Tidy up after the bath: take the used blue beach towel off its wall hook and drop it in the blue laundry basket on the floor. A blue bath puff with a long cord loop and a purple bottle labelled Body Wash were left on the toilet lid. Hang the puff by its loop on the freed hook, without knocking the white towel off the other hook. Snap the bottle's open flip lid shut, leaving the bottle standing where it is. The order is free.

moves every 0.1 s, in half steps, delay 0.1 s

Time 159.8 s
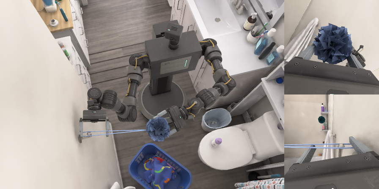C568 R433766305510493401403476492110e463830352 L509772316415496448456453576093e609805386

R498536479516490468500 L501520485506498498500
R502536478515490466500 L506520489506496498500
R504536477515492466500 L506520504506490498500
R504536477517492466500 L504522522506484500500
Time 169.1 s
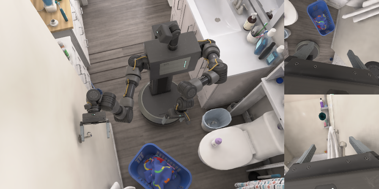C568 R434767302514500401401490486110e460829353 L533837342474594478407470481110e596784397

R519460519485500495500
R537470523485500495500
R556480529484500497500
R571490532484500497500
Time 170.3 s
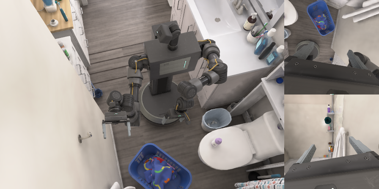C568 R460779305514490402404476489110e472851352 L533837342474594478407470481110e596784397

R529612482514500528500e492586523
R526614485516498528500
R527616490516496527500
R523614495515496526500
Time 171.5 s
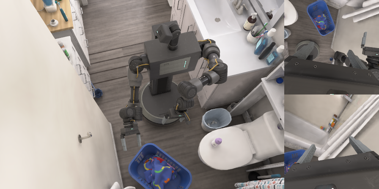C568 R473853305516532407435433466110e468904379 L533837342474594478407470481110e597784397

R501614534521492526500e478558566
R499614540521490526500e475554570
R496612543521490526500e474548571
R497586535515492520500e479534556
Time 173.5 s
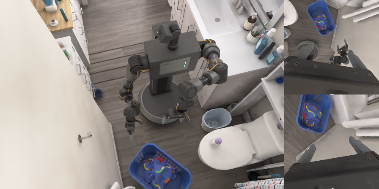C568 R465929342502583444495444417110e449926429 L533837342474594478407470481110e597784397

R466588577531486521500
R463584578531488521500
R463582580531488521500
R460578582531488521500
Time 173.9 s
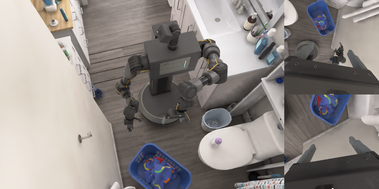C568 R458949360492593464512465407110e441924445 L533837342474594478407470481110e596784397

R458576583531488521500
R457574585532488519500
R456572587532488519500
R454568588532490519500
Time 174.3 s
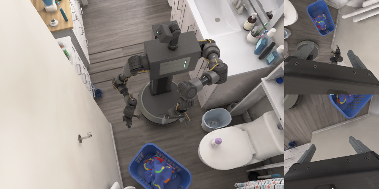C568 R450963375483597482522486404110e436922453 L533837342474594478407470481110e596784397

R454566588532490519500
R455564592532490519500
R456562593532490519500
R458558594530490518500
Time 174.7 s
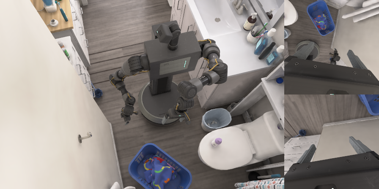C568 R441977393471596502530511405110e430918461 L533837342474594478407470481110e596784397

R460556596530490518500
R461554597530488518500
R463554597532488519500
R467552601532488517500
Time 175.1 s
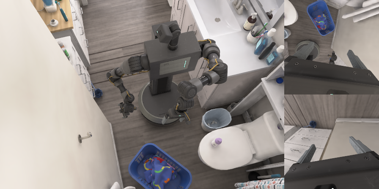C568 R433989413458589519534535413110e426914465 L533837342474594478407470481110e596784397

R472548602532488517500
R477544600530486516500
R477540596528484518500
R482532578525484515500
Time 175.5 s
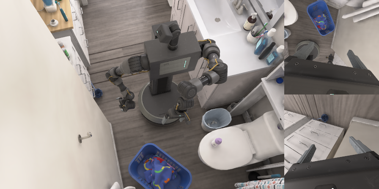C568 R427999433445577533536558427110e425913467 L533837342474594478407470481110e596784397

R487520557518488510500
R494510530
R498502512504498501500
hold
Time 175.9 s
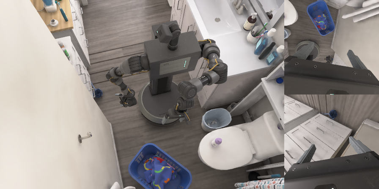C568 R424999446436567537537569438110e425913466 L533837342474594478407470481110e596784397

R501500498
hold
R500502500 L500502500
R500506500e500508500 L500508500e496508501
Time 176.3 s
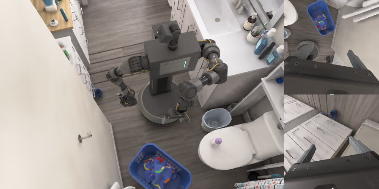C568 R424999446436567538537570438110e425913466 L533837342474594478407470481110e596784397

R502516501e500518500 L500516500e496516501
R500524500e500526500 L500524500e497526501
R500532500e500532500 L500532500e497532501
R500540500e500540500 L502540501e498540499
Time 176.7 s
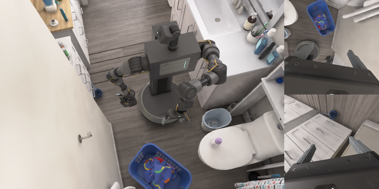C568 R425999446436567538537570438110e425916466 L533840342474594478407470481110e596787397

R500548500e504548501 L502548501e501546498
R500554500e508550501 L502554501e503550497
R500552500e506550500 L500552500e501550496
R500548500e504546501 L500548500e501548498
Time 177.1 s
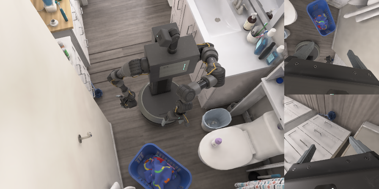C568 R424999446436567538537570438110e426926466 L533850342474594478407470481110e597796397

R502544501e502544501 L499544502e498544499
R502544501e502544501 L499544502e498544499
R500544500e502544501 L502544501e498544499
R500542500e500544500 L502544501e497542501
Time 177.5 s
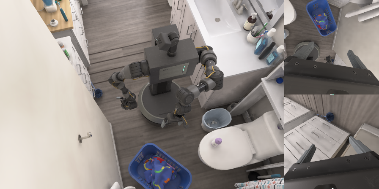C568 R425999446436567538537570438110e427937466 L533861342474594478407470481110e597808396

R500542500e500544500 L500544500e497544501
R500542500e500544500 L500542500500500500500e497544501
R500542500e499542502 L500542500e497542501
R500544500e502544501 L502544501e500544500
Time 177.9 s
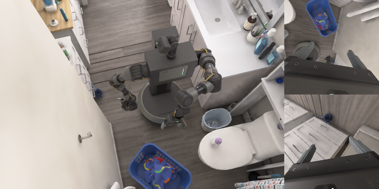C568 R425999446436567538537570438110e427944466 L533868342474594478407470481110e597814396

R500544500e502544501 L500544500e500544500
R500542500e500544500 L500542500e498544499
R500540500e497542501 L500540500e497542501
R500542500e500544500 L500542500e500542500
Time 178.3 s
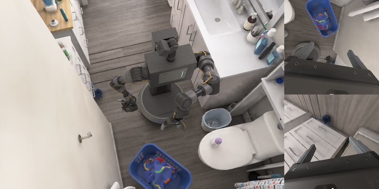C568 R425999446436567538537570438110e427953466 L533877342474594478407470481110e597823396

R500544500e502544501 L502544501e500542500
R502542501e500542500 L502542501e500542500
R502540501e499542502 L500542500e500542500
R500540500e499542502 L499540502e497542501
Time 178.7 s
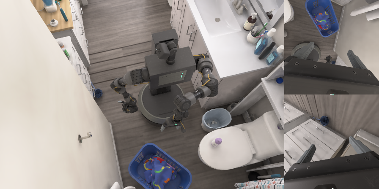C568 R425999446436567538537570438110e427962466 L533886342474594478407470481110e597832396

R500542500e500544500 L499542502e497544501
R500544500e502546501 L500544500e500544500
R500544500e502544501 L500546500e500544500
R500544500e502544501 L502544501e500544500
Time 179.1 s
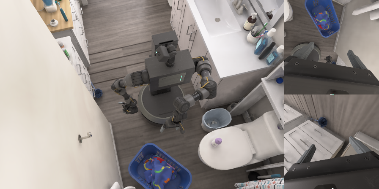C568 R425999446436567538537570438110e426970466 L533895342474594478407470481110e597841396

R500544500e500544500 L502542501e500544500
R500542500e500544500 L500542500e497544501
R500542500e500544500 L500544500e497544501
R500542500e499544502 L500542500e497542501
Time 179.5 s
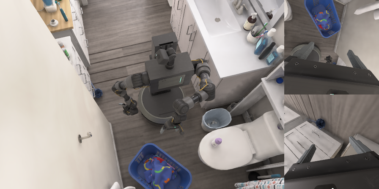C568 R425999446436567538537570438110e427979466 L533904342474594478407470481110e597850396

R500538500e496542501 L500538500e497540503
R500532500e491538501 L500532500e494538504
R500522500e494528500 L500522500e495528503
R500514500e498516499 L500512500e497514501
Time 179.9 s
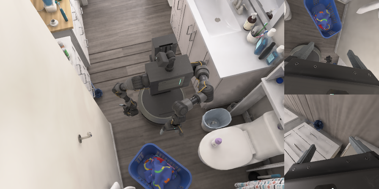C568 R425999446436567538537570438110e426988466 L533912342474594478407470481110e596858397

hold
R500502500 L502502501
hold
hold
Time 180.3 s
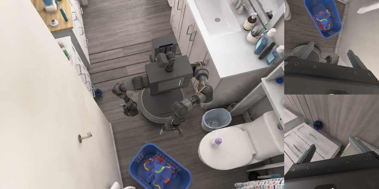C568 R425999446436567538537570438110e425990466 L533913342474594478407470481110e596860397

hold
R498502506
R494502523506498500500
R487504551516492503500
R479504583526486504500
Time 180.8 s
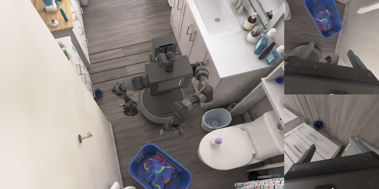C568 R424999448436567539537571440110e425989467 L533913342474594478407470481110e596860397

R468500616535480508500e499494523
R456490644544474508500e501492530
R443478664552468509500e501488536
R428460678559464511500e499482546
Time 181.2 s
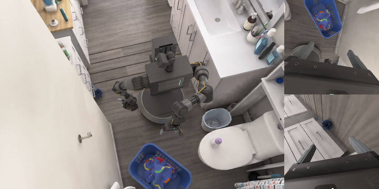C568 R418999470428554544540584463110e425988471 L533913342474594478407470481110e596860397

R415438687567460514500e498478550
R401416684571456513500e497472554
R388394671574452512500e496468558
R383378649574448512500e496464558
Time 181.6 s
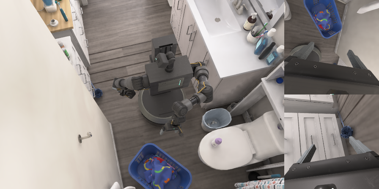C568 R402999507412528539536592516110e425984481 L533913342474594478407470481110e596860397

R380368620574444512500e496460558
R382364589574442512500e496456556
R388368558571442509500e494454555
R400378528567442508500e494452551
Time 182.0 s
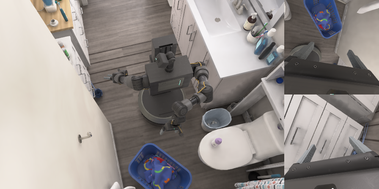C568 R375999534400506506509566574110e424973496 L533913342474594478407470481110e596860397

R414392505561444506500e493452546
R431410486556446504500e493452540
R449430475548450501500e494456536
R464446469542452499500e494458532
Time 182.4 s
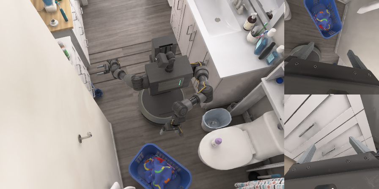C568 R360999535404507474478534591110e423966502 L533913342474594478407470481110e596860397

R478462470537458497500e496462526
R488472473530466497500e495466522
R497484476522474497500
R501490484516480497500
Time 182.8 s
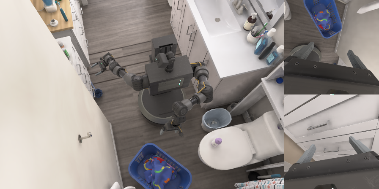C568 R354999529416520450451510587110e421958508 L533913342474594478407470481110e596860397

R502494488509486497500
hold
R501500498500498500500
R500500500
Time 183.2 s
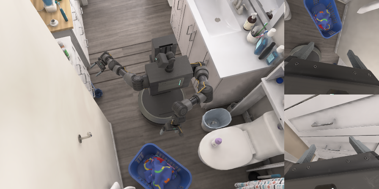C568 R354999527422526443443505582110e421955509 L533913342474594478407470481110e596860397

hold
hold
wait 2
R502498501
hold
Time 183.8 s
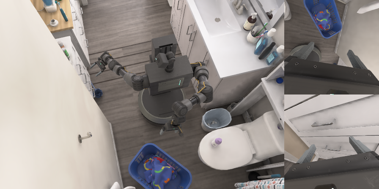C568 R354999527422525443442505582110e421955510 L533913342474594478407470481110e596860397

R502498501
hold
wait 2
R500504500 L500504500
R500510500e500510500 L500510500e500510500
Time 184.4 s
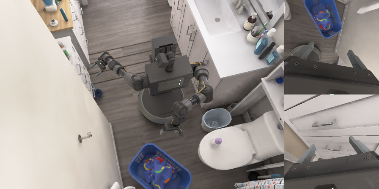C568 R355999527422525443442505582110e421955510 L533913342474594478407470481110e596860397

R500518500e500518500 L500518500e498518499
R500524500e500524500 L500524500e497526501
R500530500e500530500 L500530500e499530502
R502536501e500538500 L502538501e499538502
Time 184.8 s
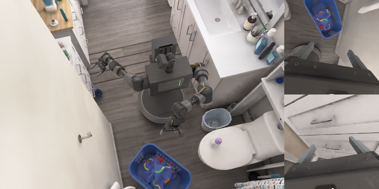C568 R355999527422525443442505582110e421958510 L533917342474594478407470481110e596863397

R500542500e500544500 L502544501e500544500
R500550500e500548500 L500548500e501548498
R500554500e503550499 L500554500e503550497
R500556500e503550499 L500556500e503552497
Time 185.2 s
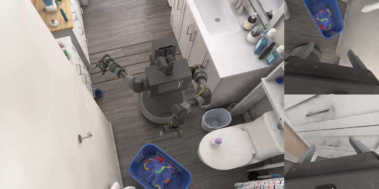C568 R355999527422525443442505582110e421967510 L533927342474594478407470481110e596872397

R499550502e501548498 L500552500e501550498
R499548502e500546500 L500548500e501548498
R500546500e500544500 L499546502e500546500
R500544500e500544500 L500544500e500544500
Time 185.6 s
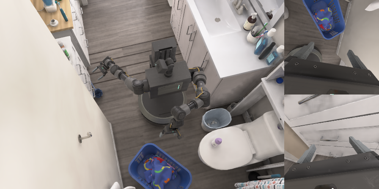C568 R355999527422525443442505582110e422977510 L533938342474594478407470481110e597882396

R500540500e498542499 L500540500e497542501
R500542500e498542499 L500542500e498544499
R500542500e500542500 L502542501e500544500
R500544500e500544500 L502546501e500544500
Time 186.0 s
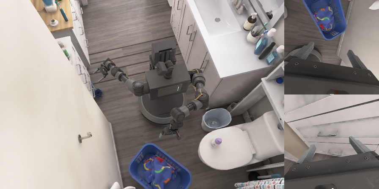C568 R355999527422525443442505582110e422986510 L533946342474594478407470481110e597891396

R500544500e500544500 L500544500e499544502
R500546500e500546500 L500546500e498546499
R500544500e500544500 L500544500e498544499
R502542501e500544500 L500542500e500542500
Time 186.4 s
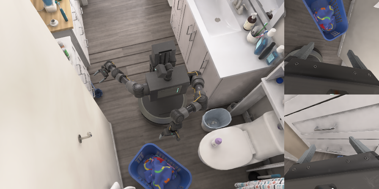C568 R355999527422525443442505582110e422995510 L533956342474594478407470481110e597900396

R502542501e500542500 L500542500e499542502
R500546500e500544500 L500546500e500544500
R500544500e500544500 L500544500e500544500
R500544500e498544499 L502544501e500544500
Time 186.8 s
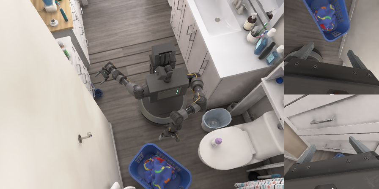C568 R355999527422525443442505582110e422999510 L533965342474594478407470481110e597909397

R500544500e500544500 L502544501e500546500
R500544500e500544500 L500544500e498546499
R499542502e500544500 L500542500e498544499
R499544502e500544500 L500544500e500544500
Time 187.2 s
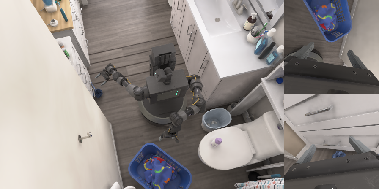C568 R355999527422525443442505582110e422999510 L533973342474594478407470481110e597918396

R500544500e498544499 L500544500e500544500
R500544500e500544500 L500544500e500544500
R500544500e500544500 L500546500e500544500
R500544500e500544500 L500546500e500544500
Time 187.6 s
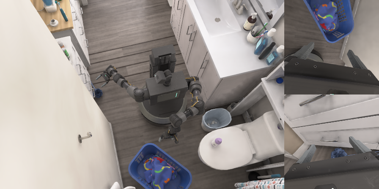C568 R355999527422525443442505582110e422999510 L533984342474594478407470481110e597930396

R500544500e500544500 L502544501e500544500
R500544500e500544500 L500542500e500544500
R500542500e500542500 L500542500e497542501
R500542500e500542500 L500542500e498542499
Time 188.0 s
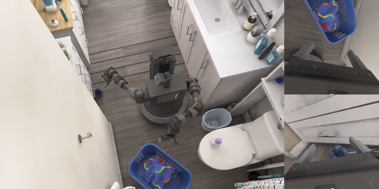C568 R355999527422525443442505582110e422999510 L533992342474594478407470481110e597936396

R500542500e500542500 L500542500e500544500
R500542500e498544499 L500542500e500544500
R500544500e500544500 L500544500e500544500
R500544500e500544500 L502544501e500544500
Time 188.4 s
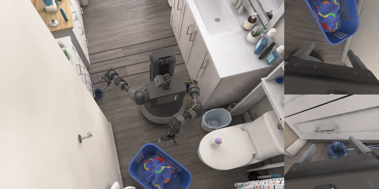C568 R355999527422525443442505582110e422999510 L533999342474594478407470481110e597945396

R500544500e500544500 L502544501e500544500
R500538500e498542499 L500540500e497542501
R500532500e497538501 L500532500e494536504
R500526500e497532501 L500526500e494530504
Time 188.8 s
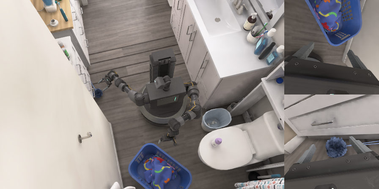C568 R355999527422525443442505582110e422999510 L533999342474594478407470481110e597954397

R500520500e499522502 L500520500e497522503
R500512500e500512500 L500514500e498514499
hold
hold
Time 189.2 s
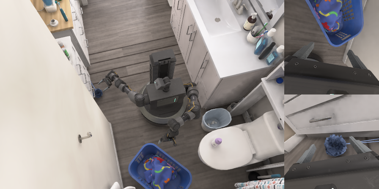C568 R355999527422525443442505582110e421999510 L533999342474594478407470481110e596959397

hold
R496510494508498501500
R489520488516498501500
R482534479527496501500
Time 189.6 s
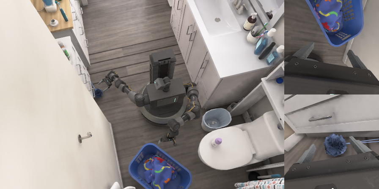C568 R354999526422527444442502581110e421999509 L533999342474594478407470481110e596959397

R478542476534494501500
R475544475536494499500
R474544477534496499500
R473542480528496499500
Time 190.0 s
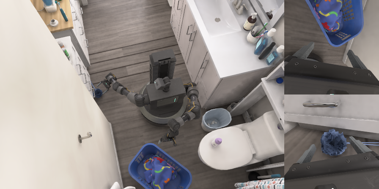C568 R349999521424541449439482577110e413999499 L533999342474594478407470481110e596959397

R474538483524496497500
R475534485518496496500
R477532488515498494500
R478530489511500493500
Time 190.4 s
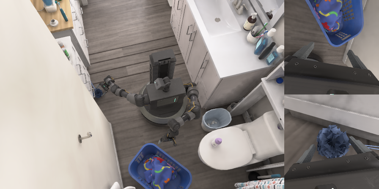C568 R344999519426549453436473572110e410999495 L533999342474594478407470481110e596959397

R478528489508500494500
R483522494506500496500
R489514496503500497500
R494506498
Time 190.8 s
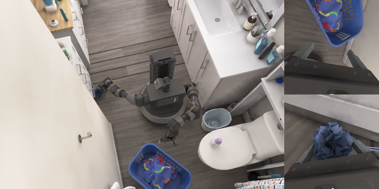C568 R340999517429554455435472571110e409999493 L533999342474594478407470481110e596959397

R498502499501500498500
hold
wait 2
R500500500500500500460
R500500500500500500460
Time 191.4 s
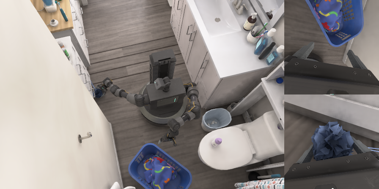C568 R340999517429555455435473571110e409999493 L533999342474594478407470481110e596959397

R500500500500500500460
R500500500500500500460
R500500500500500500490
R500500500500500500490
R500500500500500500490
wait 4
Re497508489
